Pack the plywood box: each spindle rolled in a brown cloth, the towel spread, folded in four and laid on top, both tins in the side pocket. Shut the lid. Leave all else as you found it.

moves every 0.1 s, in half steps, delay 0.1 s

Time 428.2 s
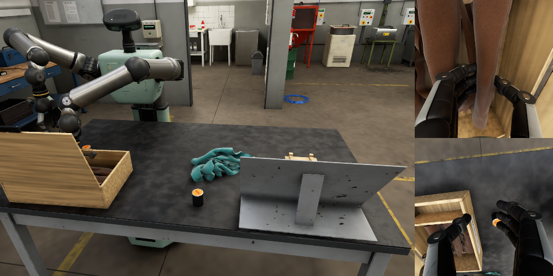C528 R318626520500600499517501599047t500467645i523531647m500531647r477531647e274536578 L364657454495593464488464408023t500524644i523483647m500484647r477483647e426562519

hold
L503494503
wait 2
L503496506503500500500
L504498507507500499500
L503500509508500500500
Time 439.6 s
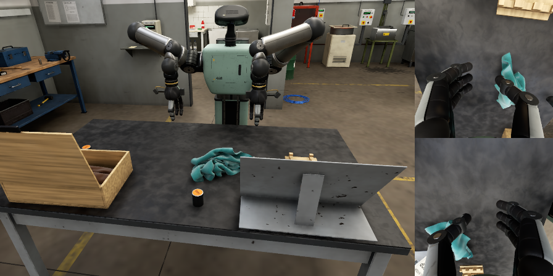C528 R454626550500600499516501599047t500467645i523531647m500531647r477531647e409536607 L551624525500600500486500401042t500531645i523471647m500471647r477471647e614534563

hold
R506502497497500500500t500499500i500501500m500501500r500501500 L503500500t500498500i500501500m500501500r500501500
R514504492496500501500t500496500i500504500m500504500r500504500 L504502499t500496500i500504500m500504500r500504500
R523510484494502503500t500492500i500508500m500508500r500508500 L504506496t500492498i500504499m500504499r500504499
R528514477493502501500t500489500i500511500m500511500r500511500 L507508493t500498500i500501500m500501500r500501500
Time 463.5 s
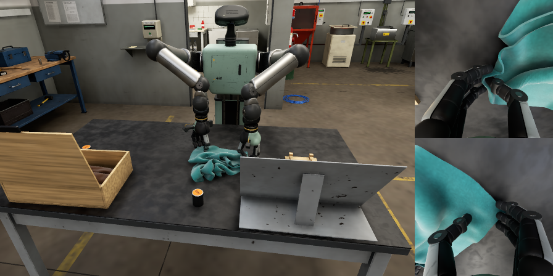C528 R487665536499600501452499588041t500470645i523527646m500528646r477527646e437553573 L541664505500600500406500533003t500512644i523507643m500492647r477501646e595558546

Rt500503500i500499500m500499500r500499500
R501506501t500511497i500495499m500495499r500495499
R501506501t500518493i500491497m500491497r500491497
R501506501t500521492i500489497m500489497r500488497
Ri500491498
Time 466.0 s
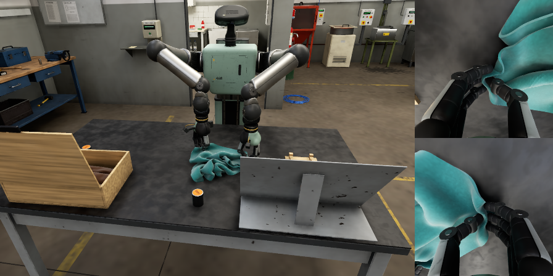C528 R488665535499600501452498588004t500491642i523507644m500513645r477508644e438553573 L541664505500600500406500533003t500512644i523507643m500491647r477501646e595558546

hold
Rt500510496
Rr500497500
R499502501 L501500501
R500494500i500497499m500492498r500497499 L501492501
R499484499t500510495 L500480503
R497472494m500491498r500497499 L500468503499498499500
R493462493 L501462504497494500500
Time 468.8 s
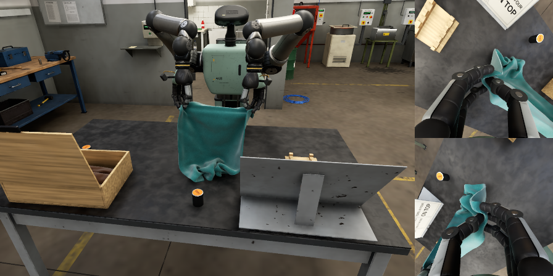C528 R470596510496596474441519579004t500492643i523502644m500513647r477502643e437520596 L540597499495597475412484456003t500512644i523508642m500491647r477502646e601523568

R492428494481500504500t500513494 L507424490480490505500
R492430494480500505500 L507426490480490505500
R493434493481502504500r500499500 L506432489480490505500
R493444496483502502500m500488496 L506442492483492505500
R493450496484502504500 L506448492484494504500
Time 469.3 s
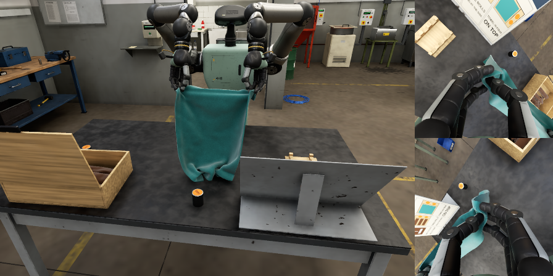C528 R469577507494591458440530574004t500492644i523502644m500513647r477501643e437515604 L540578496493590458417471452003t500512644i523508642m500491647r477502646e604517575

R493458496487500504500i500498500 L506454492486494502500
R493464498490500501500t500514493 L506462495489496502500
R493472498493502501500m500488495 L507472496493496501500
R494480500494502503500i500499499r500499500 L507478496494496500500
R494488500i500499499 L507486499494498500500
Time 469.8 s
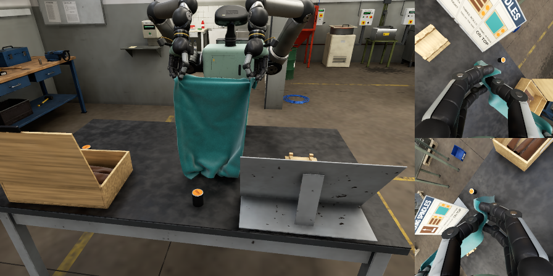C528 R469567505493586449440537571004t500491644i523501644m500513647r477501643e437513607 L540567494491586450420464452003t500512644i523508642m500491647r477502645e604515578

R494494503e501496504 L507494499497498500500
R494498503499502501500e500498503
hold
hold
L507500502
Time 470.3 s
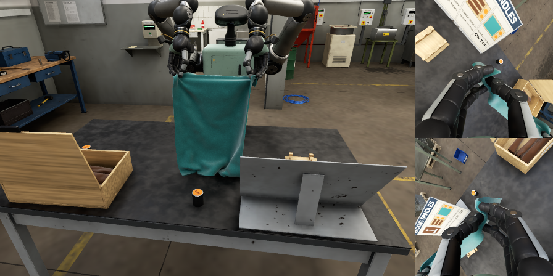C528 R469566505492585448440537570004t500491644i523500643m500513647r477500643e438513608 L540566494491585448421463452003t500512644i523508642m500491647r477502645e604514578

hold
hold
hold
hold
hold
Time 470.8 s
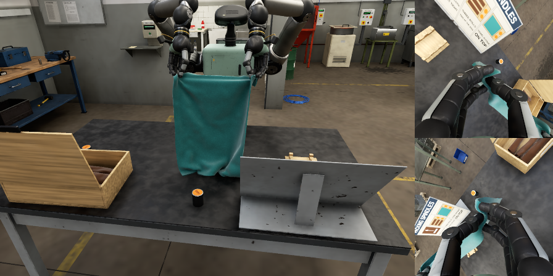C528 R469566505492585448440537570004t500491644i523500643m500513647r477500643e438512608 L540566494491585448421463452003t500512644i523508642m500491647r477502645e604514578

hold
R496498504 L506498500
R498494504499500501500 L504494502499500499500
R500492503 L501492501
R503492503497502500500 L500492503497500500500
R503492503 L500492503
R503494503 L501494501
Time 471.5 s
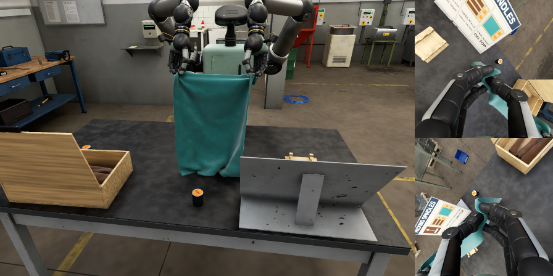C528 R469564505492584447440538570003t500492644i523500643m500512647r477501644e438512608 L540564494491584447421462453003t500512644i523508642m500491647r477502645e604514579

L501496501499500499500
hold
hold
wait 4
R499500501 L501500501
R499500499 L501500499 B499500500
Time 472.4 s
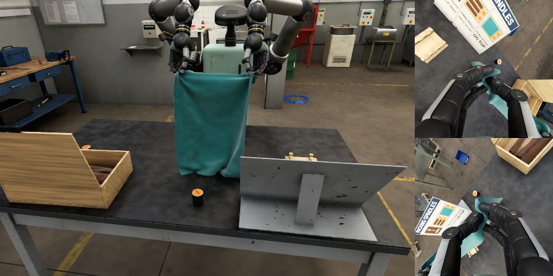C528 R470564505491584447440538570003t500492644i523500643m500513647r477501644e439512608 L539564494491584447420462453003t500512644i523508642m500491647r477502645e603514579

R499500496 L502500496 B497500500
R499500493 L502500490 B494499500
R500498489 L502500487 B492499500
R498498486 L502498484 B490499500
R498500480 L502498479 B489499500
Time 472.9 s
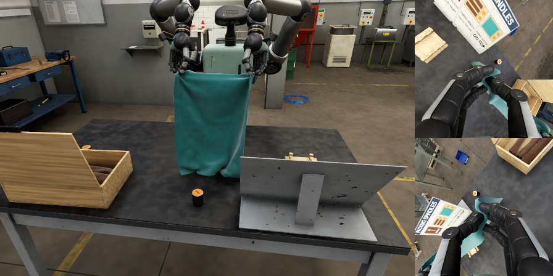C528 R470563505492584447440538570003t500492644i523500643m500513647r477501644e440512609 L539564494491584447420462453003t500512644i523508642m500491647r477502645e602514580

R498502474 L501500475 B487498500
R498502472 L501502472 B486498500
R498500472 L501502472 B485498500
R497500473 L501500472 B484498500
R497500473 L502500470 B484498500
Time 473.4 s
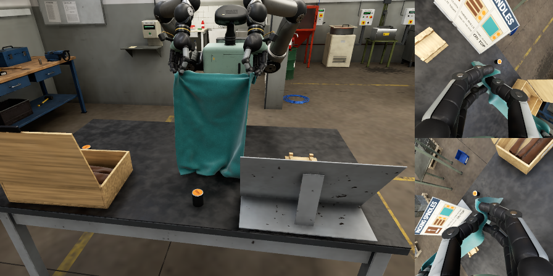C528 R470563505492584447440538570003t500492644i523500643m500513647r477501644e445514612 L539564494491584447420462453003t500512644i523508642m500491647r477502645e597516585

R498500472 L502500470 B485498500
R499500473 L501500472 B486499500
R499502473 L501502472 B487499500
R498502477 L502502476 B488499500
R499502482 L502498482 B489498500
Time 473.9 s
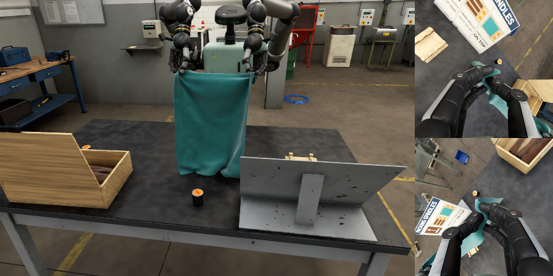C528 R470563505492584447440538570003t500492644i523500643m500513647r477501644e451516614 L539564494491584447420462453003t500512644i523508642m500491647r477502645e592518590

R498500486 L500498486 B491499500
R497500491 L500500492 B494499500
R497500494 L502502493 B497500500
hold
R499502499
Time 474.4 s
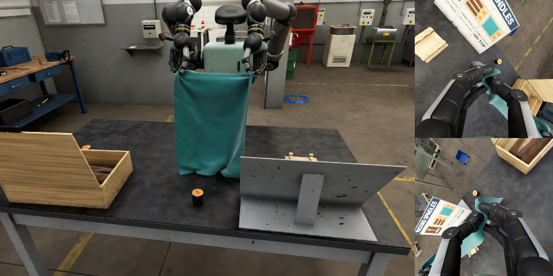C528 R470563505492584447440538570003t500492644i523500643m500513647r477501644e454517615 L539564494491584447420462453003t500512644i523508642m500491647r477502645e590519592

hold
hold
hold
L503498503
hold
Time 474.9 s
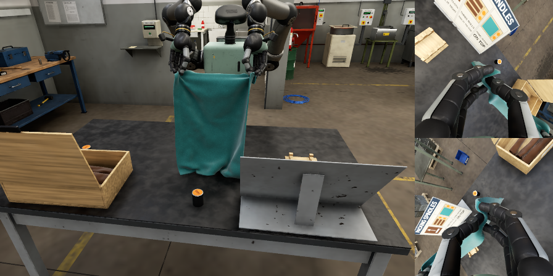C528 R470563505492584447440538570003t500492644i523500643m500513647r477501644e453517615 L539563494491584447420462453003t500512644i523508642m500491647r477502645e590519592

hold
hold
hold
R500490500497500500500 L500490500497500500500
R499482496496500501500 L499482493496500501500
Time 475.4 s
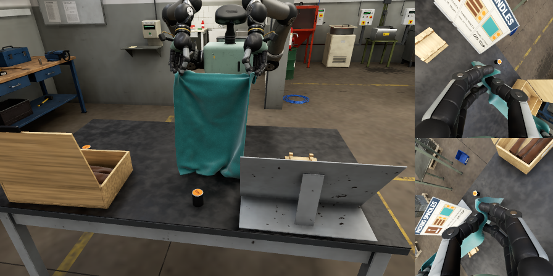C528 R470563504492584446440539570003t500492644i523500643m500513647r477501644e454517615 L539563494491584446420462453003t500512644i523508642m500491647r477502645e590519592

R496474487491500503500 L498474486493500501500
R496468481489500502500 L498470480490500501500
R495462477487500501500 L496462479487500501500
R495458477486500502500m500487496e510512485 L497458476486500502500
R494460476486500502500e510514482 L497458473486498502500
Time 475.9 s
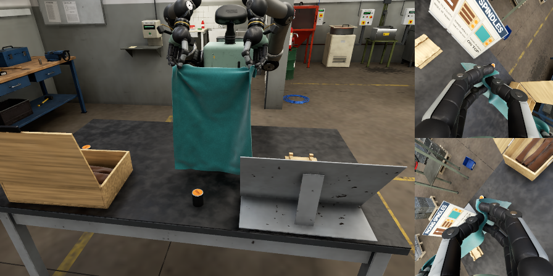C528 R469554498490578438439544566003t500492644i523500643m500513647r477501644e456517614 L538554488490578439421456457003t500512644i523508642m500491647r477502645e586518592

R494464473486500502500 L495464469486498502500
R494468467486500502500t500514493 L493470466486500502500
R494474464486500502500 L495474466486500502500
R495480469486500502500 L497480467486500502500
R495484474489500502500 L498486472487500501500
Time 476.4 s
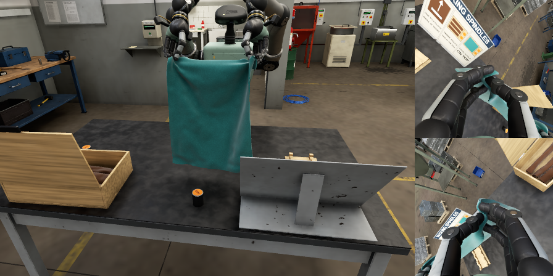C528 R467547489489570429438551560003t500492644i523500643m500512648r477501644e459520611 L536546478489570430422450462003t500512644i523508642m500491647r477502645e582520591

R496488481493500501500 L498490483492500500500
R498492489494500500500 L499492490494500500500
R497496497 L500494494496500501500
hold
hold
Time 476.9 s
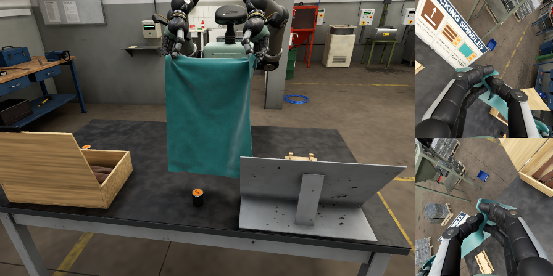C528 R467545485489567427438553558003t500492644i523500643m500512648r477501644e460521609 L536545474488567427422448465003t500512644i523508642m500491647r477502645e580521590

L503498506
hold
hold
hold
hold
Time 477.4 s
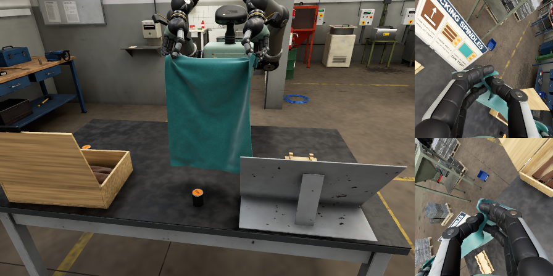C528 R467545485489567427438553558003t500492644i523500643m500512648r477501644e460521609 L536545474488567427422448465003t500512644i523508642m500491647r477502645e581521590

hold
hold
hold
hold
hold
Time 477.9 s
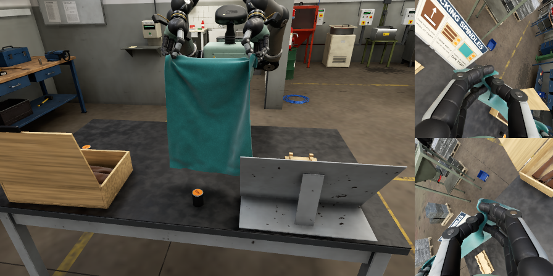C528 R467545485489567427438553558003t500492644i523500643m500512648r477501644e460521609 L536545474488567427422448465003t500512644i523508642m500491647r477502645e581521590

hold
hold
hold
hold
hold
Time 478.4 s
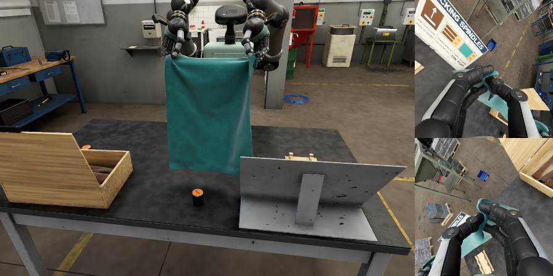C528 R467545485489567427438553558003t500492644i523500643m500512648r477501644e460521609 L536545474488567427422448465003t500512644i523508642m500491647r477502645e581521590

hold
hold
hold
hold
hold
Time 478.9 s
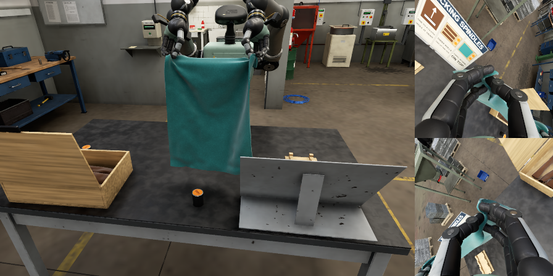C528 R467545485489567427438553558003t500492644i523500643m500512648r477501644e460521609 L536545474488567427422448465003t500512644i523508642m500491647r477502645e581521590

hold
hold
hold
hold
hold
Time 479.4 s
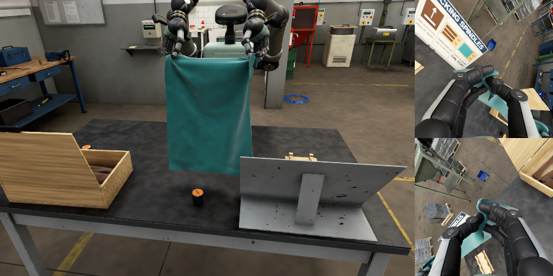C528 R467545485489567427438553558003t500492644i523500643m500512648r477501644e460521609 L536545474488567427422448465003t500512644i523508642m500491647r477502645e581521590

hold
hold
hold
hold
hold
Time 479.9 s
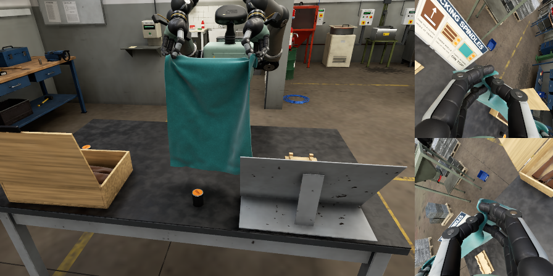C528 R467545485489567427438553558003t500492644i523500643m500512648r477501644e460521609 L536545474488567427422448465003t500512644i523508642m500491647r477502645e581521590

hold
hold
hold
hold
hold
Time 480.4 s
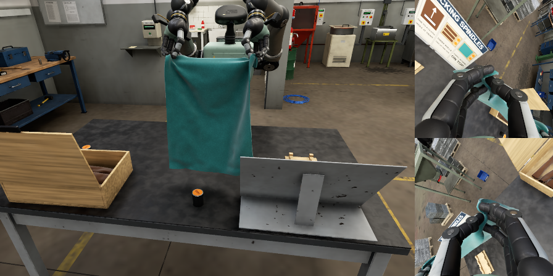C528 R467545485489567427438553558003t500492644i523500643m500512648r477501644e460521609 L536545474488567427422448465003t500512644i523508642m500491647r477502645e581521590

hold
R500508506 L501508504
R501520507503502500500 L501522507503500500500
R500534508506502500500 L503534509506500500500
R501544510506500500500 L502544511507500499500
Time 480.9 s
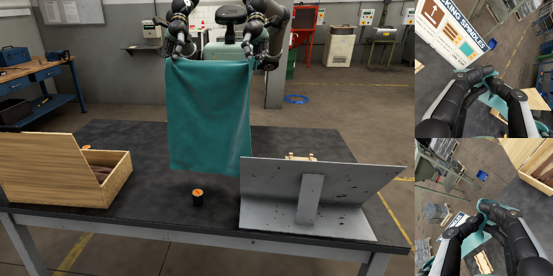C528 R467549486488568428438551559003t500492644i523500643m500512648r477501644e458521609 L536549475488568428422448464003t500512644i523508642m500491647r477502645e583522589

R502554520510500499500 L505554520510500499500
R503560533511500498500 L505562531511500498500
R504562543514500498500 L507562543514500498500
R507562548516500496500 L508560550517498498500
R508562553517500498500 L511562553517500498500
